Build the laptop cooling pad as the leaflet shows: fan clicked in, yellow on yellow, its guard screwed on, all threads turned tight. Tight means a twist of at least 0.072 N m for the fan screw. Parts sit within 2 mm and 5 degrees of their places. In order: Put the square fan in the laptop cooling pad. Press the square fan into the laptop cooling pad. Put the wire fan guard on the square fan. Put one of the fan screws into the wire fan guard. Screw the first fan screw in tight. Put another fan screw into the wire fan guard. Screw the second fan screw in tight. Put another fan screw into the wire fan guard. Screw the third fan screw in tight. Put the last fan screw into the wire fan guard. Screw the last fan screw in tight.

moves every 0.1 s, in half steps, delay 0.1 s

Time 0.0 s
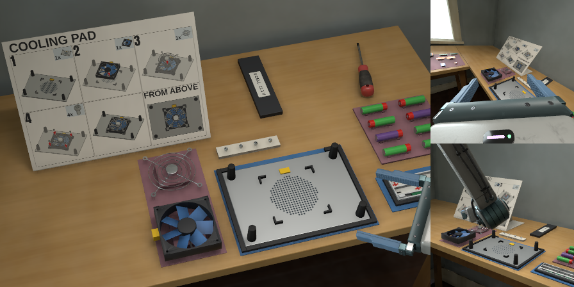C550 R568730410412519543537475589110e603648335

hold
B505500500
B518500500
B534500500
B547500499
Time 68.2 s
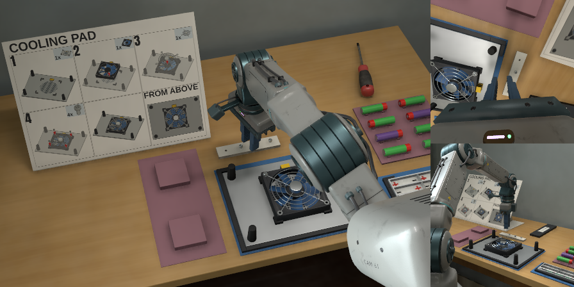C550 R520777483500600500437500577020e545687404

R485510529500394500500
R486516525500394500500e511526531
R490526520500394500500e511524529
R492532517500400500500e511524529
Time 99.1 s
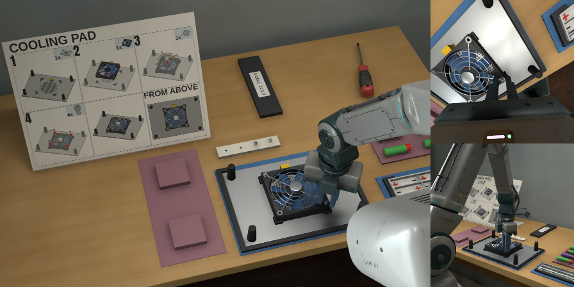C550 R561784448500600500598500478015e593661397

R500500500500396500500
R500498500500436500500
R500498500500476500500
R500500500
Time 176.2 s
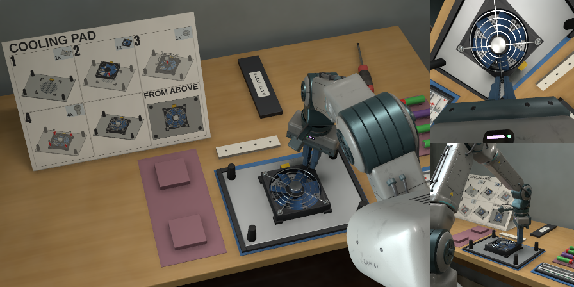C550 R554784473499600500420500560007e561674402

R500500500500616500500
R500500500502616501500
R500500500503616500500
R500500500501616498500e457524487
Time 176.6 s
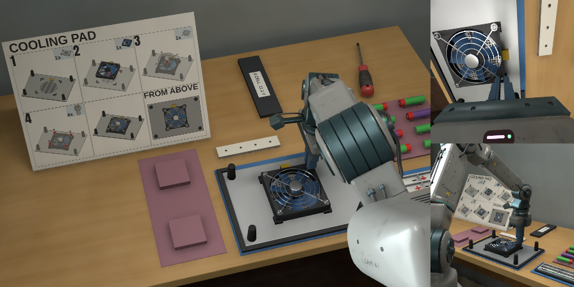C550 R554784473500600500491500600007e553677400

R500500500500616500500
R500500500502616501500
R502500501503616500500
R503500500501616498500
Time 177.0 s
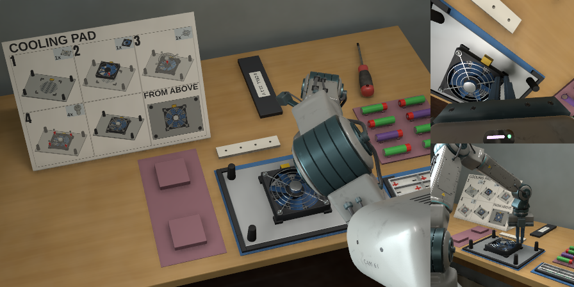C550 R554784473499600500567500574007e545682398

R500500500500614500500e459532491
R500500500502604501500
R500500500501566498500
R501500498501526498500
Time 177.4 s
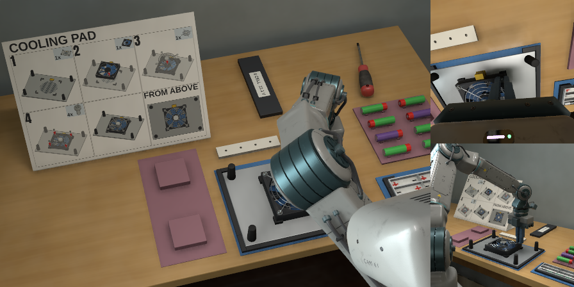C550 R554784473500600500600500507008e538687396

R500500500500504500500
hold
R500500500500500500510
R500500500500500500507
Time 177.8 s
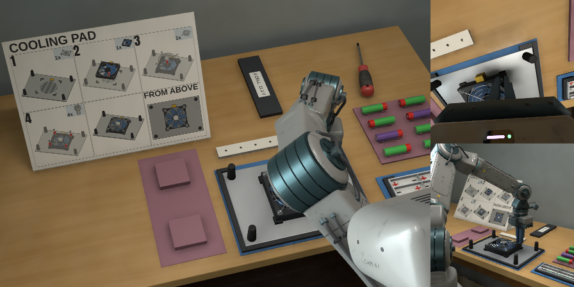C550 R554784473500600500600500503010e537688396

R500496500500500500540
R501480498504500501540
R500460500512500501527
R500452500522500502500
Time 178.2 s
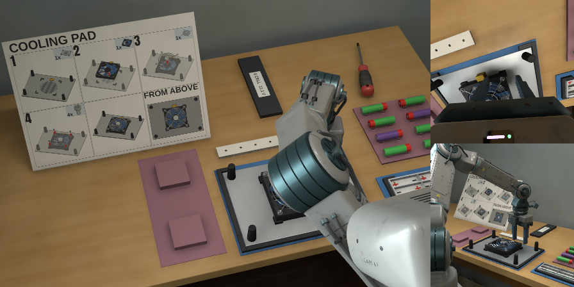C550 R554782473500600502600500502055e537687395

R500458500530500500500
R500462500533500500500
R501460498534500499500
R500460500536500500500
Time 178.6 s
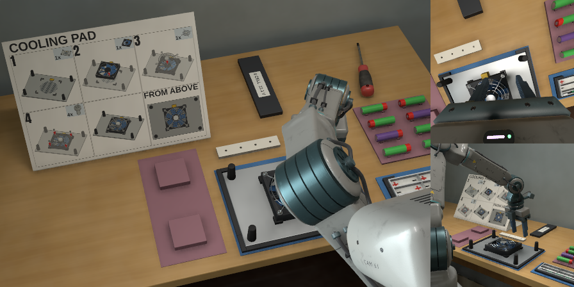C550 R554773473499597523600500502060e538679384

R500462500536500500500
R502462501536500500500
R502462501534500501500
R501462498530500500500
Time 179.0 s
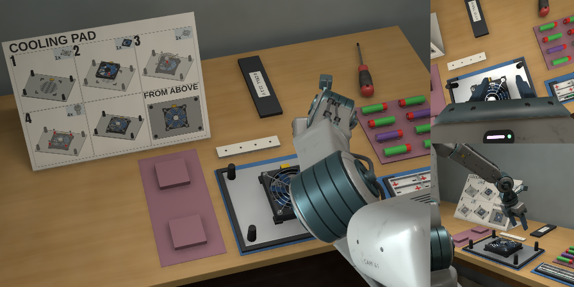C550 R554765473499588547600500502060e542670372

R501466498523500500500
R500478500513500500500
hold
hold
